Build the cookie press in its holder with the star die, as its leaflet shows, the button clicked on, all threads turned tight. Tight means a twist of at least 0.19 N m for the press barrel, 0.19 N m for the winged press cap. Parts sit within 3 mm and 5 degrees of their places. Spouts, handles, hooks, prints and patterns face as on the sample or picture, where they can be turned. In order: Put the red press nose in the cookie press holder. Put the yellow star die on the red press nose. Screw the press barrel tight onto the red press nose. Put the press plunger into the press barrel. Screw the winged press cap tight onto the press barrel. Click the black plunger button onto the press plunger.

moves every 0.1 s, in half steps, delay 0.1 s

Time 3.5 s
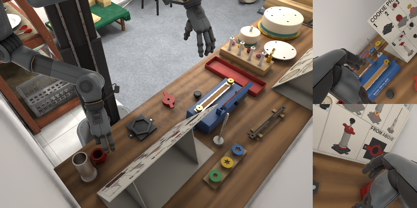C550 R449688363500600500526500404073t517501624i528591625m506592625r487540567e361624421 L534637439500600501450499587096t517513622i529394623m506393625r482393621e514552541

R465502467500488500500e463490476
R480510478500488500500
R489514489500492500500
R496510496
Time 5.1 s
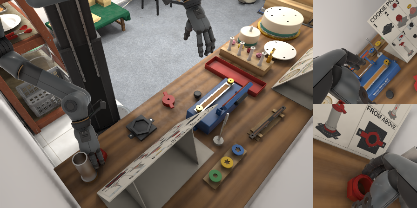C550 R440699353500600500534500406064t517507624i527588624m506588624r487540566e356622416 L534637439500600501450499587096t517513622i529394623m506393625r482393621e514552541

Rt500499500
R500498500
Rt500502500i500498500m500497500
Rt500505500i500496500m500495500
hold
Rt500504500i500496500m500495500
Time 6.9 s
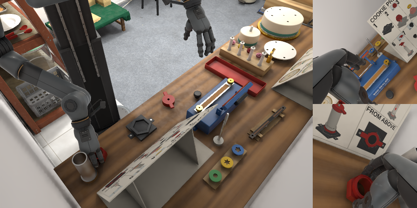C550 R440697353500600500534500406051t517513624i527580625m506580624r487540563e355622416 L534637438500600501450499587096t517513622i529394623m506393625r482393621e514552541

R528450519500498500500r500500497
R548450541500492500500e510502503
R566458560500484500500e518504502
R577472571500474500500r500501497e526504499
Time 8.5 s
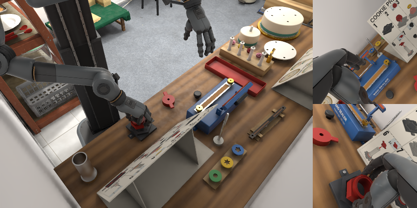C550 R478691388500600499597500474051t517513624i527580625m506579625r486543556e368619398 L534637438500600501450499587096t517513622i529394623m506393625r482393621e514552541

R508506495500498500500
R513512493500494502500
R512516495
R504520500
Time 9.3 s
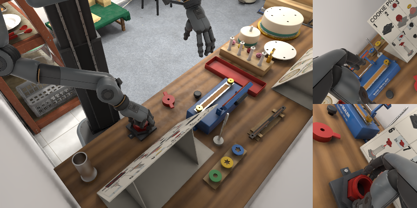C550 R480696387499600500597501477051t516512623i527580625m506579624r486543556e372619398 L533637439500600501450499587096t517513622i529394623m506393625r482393621e514552541

hold
Lm500501500
Lm500515500r501508501
Lm500547486r503537497
Li500501500m500556466r505563472
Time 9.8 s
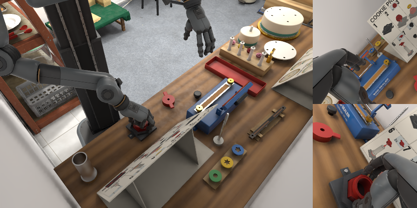C550 R480696387499600499597500477051t516512623i527580625m506579624r486543556e372619398 L534637439500600501450499587096t517513622i529394623m506401625r482397622e514552541

Lm500545454r504557453
Lm500520463r502531450
Lm500506481r500507470
Lr500499489
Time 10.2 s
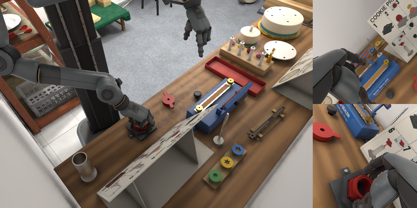C550 R480696387499600499597500477051t516512623i527580625m506579624r486543556e372619398 L534637439500600501450499587071t517513622i529395624m506455579r487461574e514552541

Lm500501498r500499496
Rt500510499i500496500m500495499 L502500500496496502500t500495502i499510502
Rt500499500i500499500m500499500 L504500500487488509500t500489502i499516500
R500494500i500501500m500501500 L511492487477490510500i499515498
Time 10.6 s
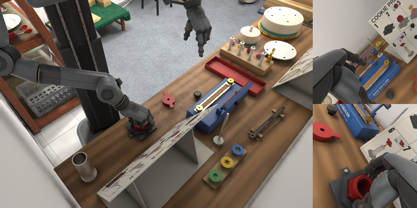C550 R480696387499600499597500477051t516512623i527580625m506579624r486543556e372619398 L534637438498600498448500585066t517511623i528400625m506456575r487459567e514552542

R500482500t500499500i500502500m500502500 L519476466470500501500t500490501i499512493
R496466500502506498500t500499500i500503500m500502500 L525460445465512493500t500491496i500506493
R488450501506518495500t500498500i500503500m500503500 L527450429463526490500t500490492i500505493
R467456509513536493500t500494500i501506500m500507500r500498504 L526446421467540489500t500489487i500504493
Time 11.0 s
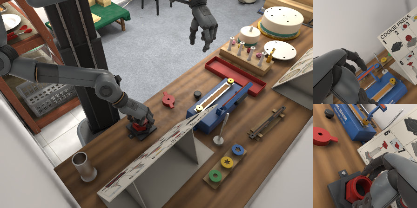C550 R479691387500600500596500473056t516510623i527583625m506582625r486543556e370619398 L538631429497597475451520585044t517497623i527416618m506456575r487459567e510560544

R440478518520556494500t500495500r500497506 L524444417473550491500t500495493
R416500526522566496500t500497500r500498507e430514604 L520444416477552494500t500497495i500501499
R403514532522568500500r500499506e433506611 L512446418481548496500t500495500i500506498m500500499r500500499
R395524535519566506500r500500505e443496614 L507452431486542497500t500499498i500500499m500499500r500501500
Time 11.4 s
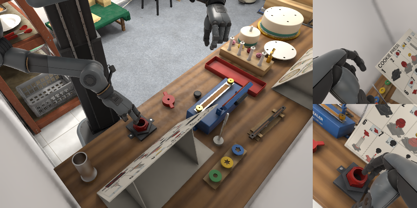C550 R465686392508599514577503436066t516505624i527588625m506588625r487540563e357622414 L543619410490591459486539591035t517489613i527419613m506456575r487459567e524551532

R393530539515562511500e455488609 L505462449490530499500t500500498i500499499e536460434
R395534539514556515500 L504470459490520501500r500500501e522490460
R396538541512550519500 L500472460486518505500e519518472
R398542540508546521500 L499464450483520508500m500501500e521544470
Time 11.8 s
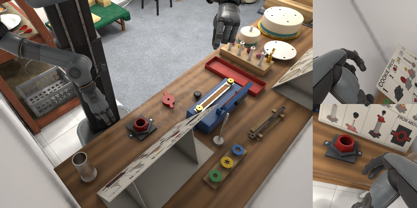C550 R442693400508597522541517410066t516505623i527588625m506588625r487540566e346620436 L544611398481587455506547588034t517488611i527420612m506456575r487460567e533542517

R399548538506542521500 L495456434479524510500e524566459
R401550536506538521500 L490450421477530510500
R403552534506532521500 L485446413479536508500
R403556534506526521500 L477442410484540504500
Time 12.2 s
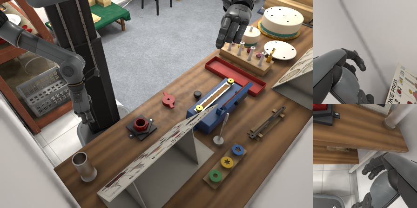C550 R420703408500597526508525404066t516505624i527588625m506588625r487540566e341615450 L542601384464577447518561577034t517488611i527419612m506457575r487460567e538554507

R405558534504520524500 L471438408490540499500
R407560533504516522500 L465438411495542492500
R411566533506512520500 L459438414499542486500
R415572531508508519500 L451440414504542478500
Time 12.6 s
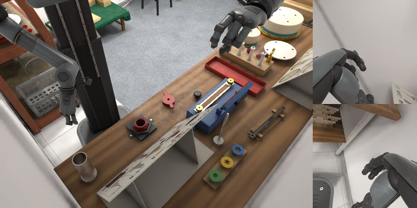C550 R398716416488595530489529405066t516505624i527588625m506588625r487540566e339612456 L536589364450575457543565563034t517488611i527419612m506457575r487460567e542562482

R422578528508506515500e508510483 L443442415511540469500
R432584523509504511500e514514475 L437444418516538460500
R445586516511502505500e523522470 L432450422519534452500
R463578512512502501500e527522469 L433460432519530448500
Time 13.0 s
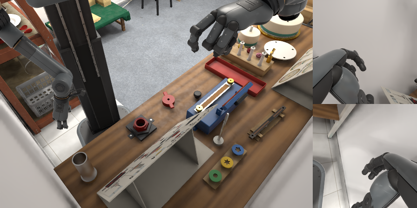C550 R382734421480591537482534408066t516505624i527588625m506588625r487540566e341614453 L524578346461590479574544550034t517488611i527419612m506457575r487460567e538553451

R479558506510502499500 L438470446519524448500
R492536503506500497500 L452484463517516454500
L472498481513510465500
R500502502 L487504493508506479500
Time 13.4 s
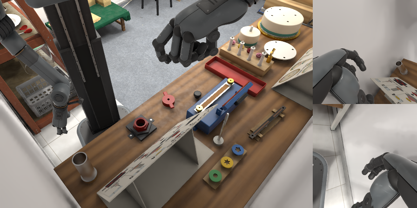C550 R377746422481588543482540410066t516505624i527588625m506588625r487540567e347618448 L512573336494600498591507540034t517488611i527419612m506457575r487460567e522539428

L498502498503502492500
hold
L502502500
hold
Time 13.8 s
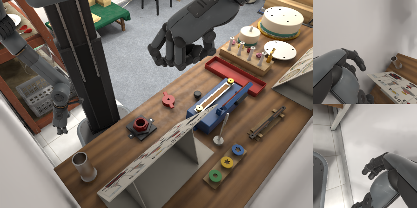C550 R378746423481588542482539410066t516505624i527588625m506588625r487540567e347618447 L512574336500600500592500539034t517488611i527419612m506457575r487460567e518537424

B503500504
B512500516
B525501535
L512504495 B537502552
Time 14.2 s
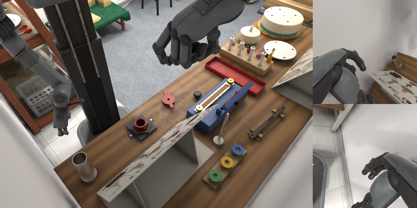C550 R380746419480589542485539409066t516505624i527588625m506588625r487540567e349618445 L516573337501600500591500542034t517488611i527419612m506457575r487460567e520537425

R507500493 B544502559
B544502558
B538502551
B528501539
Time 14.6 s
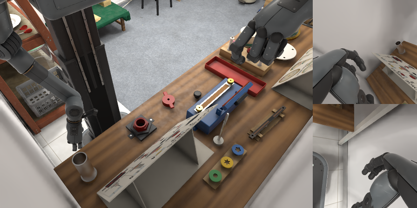C550 R402746398472588538501540408066t516505624i527588625m506588625r487540567e364618420 L552575340500600501582500557034t517488611i527419612m506457575r487460567e537537429

L485490512 B515501519
hold
L486494501
R496500500
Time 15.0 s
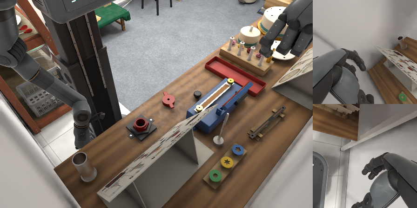C550 R408746393470588536506540408066t516505624i527588625m506588625r487540567e372618409 L561574344500600500579500561034t517488611i527419612m506457575r487460567e544537432

hold
hold
hold
hold
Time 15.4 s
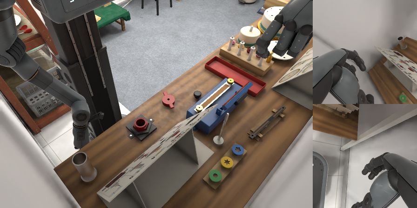C550 R408746393471588536506540408066t516505624i527588625m506588625r487540567e372618410 L560574343500600500579500561034t517488611i527419612m506457575r487460567e543537431

hold
hold
B500500500
R502502500 L502504500
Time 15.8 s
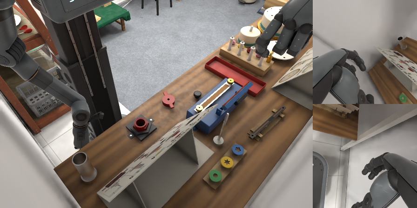C550 R408746393471589536506539408066t516505624i527588625m506588625r487540567e372618409 L560574344500600500579500561034t517488611i527419612m506457575r487460567e543537431

R502508500e500510500 L502510500e500510500
R500518500e498518500 L502518500e500518498
R498526500e498528500 L500526500e500528500
R498534500e498534500 L498532500e500534500
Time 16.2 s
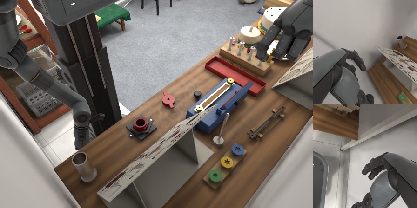C550 R408748393471588536506539408066t516505624i527588625m506588625r487540567e372620409 L560577344500600500579500561034t517488611i527419612m506457575r487460567e543540431

R500542500e502542500 L498542500e500540502
R502548500e508544499 L500548500e502544502
R502548500e510544497 L502548500e502544502
R500542500e504540498 L502542500e500540500
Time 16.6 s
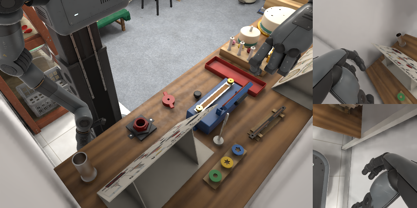C550 R408758393471588536506539408066t516505624i527588625m506588625r487540567e373629409 L560587344500600500579500561034t517488611i527419612m506457575r487460567e544548432

R500540500e500538500 L500538500e500540500
R500540500e500540500 L498538500e500540502
R500540500e500540500 L498540502e500540502
R500538502e498540502 L500538500e500540500
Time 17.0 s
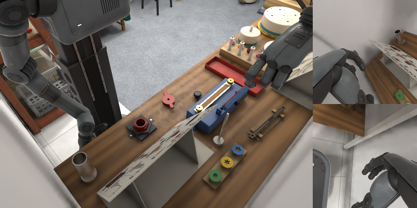C550 R408768393471588536506539408066t516505624i527588625m506588625r487540567e374638409 L560596344500600500579500561034t517488611i527419612m506457575r487460567e544557432

R500540502e498540502 L500540500e500540500
R500538500e498540500 L500540500e500540500
R500540498e500540498 L500540500e500540500
R500540500e500540500 L500540500e500540500
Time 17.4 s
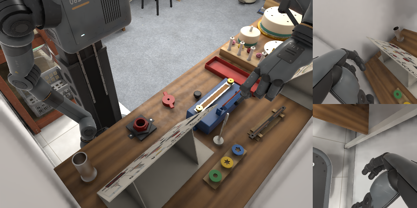C550 R408776393471588536506539408066t516505624i527588625m506588625r487540567e373647409 L560605344500600500579500561034t517488611i527419612m506457575r487460567e544566432

R500538500e498540502 L500538500e500540500
R500540500e500540500 L500540500e500540500
R500540500e500540500 L500538500e500540500
R500540500e500540500 L500540500e500540500
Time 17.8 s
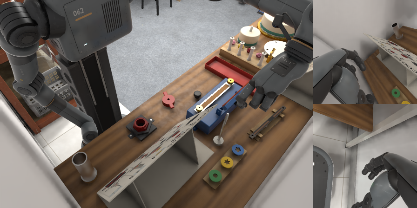C550 R408786393471588536506539408066t516505624i527588625m506588625r487540567e374656409 L560614344500600500579500561034t517488611i527419612m506457575r487460567e544575432

R500540500e500540500 L500542500e500540502
R500538500e498540500 L500538500e500540500
R500540502e500540500 L500538500e500540500
R500540500e500540500 L498540500e500540502
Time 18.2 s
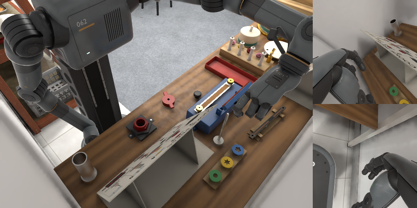C550 R408794393471588536506539408066t516505624i527588625m506588625r487540567e373665409 L560622344500600500579500561034t517488611i527419612m506457575r487460567e544584432

R502538500e498540500 L500540502e500540502
R500540500e498540500 L500540502e500542500
R498542500e500542500 L500540500e500542500
R500540500e500540500 L500540500e500540500
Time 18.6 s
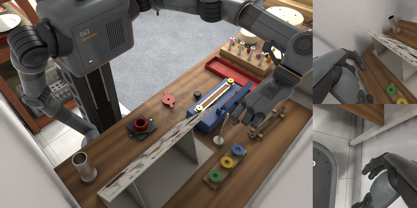C550 R408803393471588536506539408066t516505624i527588625m506588625r487540567e373674409 L560632344500600500579500561034t517488611i527419612m506457575r487460567e544593432

R500538500e500540500 L500538500e500538500
R500534500e496538502 L500534500e500538498
R500526500e488534503 L500526500e498534496
R500518500e490524503 L500518500e498522498
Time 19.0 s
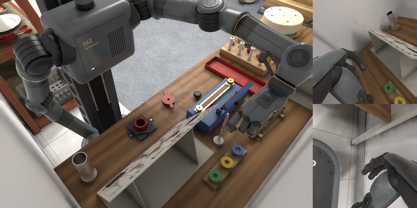C550 R408811393471588536506540408066t516505624i527588625m506588625r487540567e373682409 L560640344500600500579500561034t517488611i527419612m506457575r487460567e544602432

Le500510500
R498502500
hold
hold
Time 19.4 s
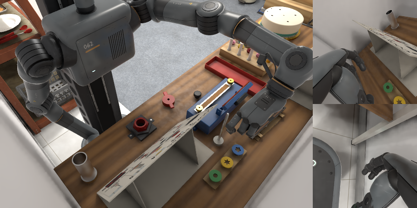C550 R408813393471588536506539408066t516505624i527588625m506588625r487540567e372685410 L560641344500600500579500561034t517488611i527419612m506457575r487460567e544605431

hold
L500520500
L500544502
L504570504
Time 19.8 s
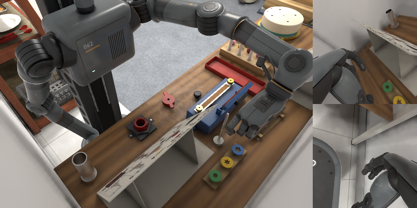C550 R408813393471588536506539408066t516505624i527588625m506588625r487540567e372685409 L560644344500600500579500561034t517488611i527419612m506457575r487460567e544606432

L506590501
L504604502
L504610502
L504608502
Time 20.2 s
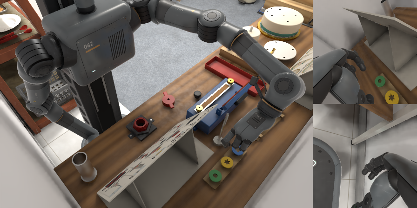C550 R408813393471588536506539408066t516505624i527588625m506588625r487540567e372685409 L561665344500600500579500561034t517488611i527419612m506457575r487460567e546614433

L502604500
L500588500
L500568500
L500546500
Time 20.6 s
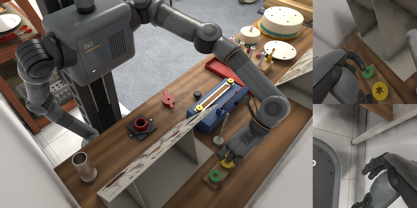C550 R408813393471588536506539408066t516505624i527588625m506588625r487540567e372685409 L561686345500600500579500561034t517488611i527419612m506457575r487460567e544625432

L500532500
L500516500
hold
hold
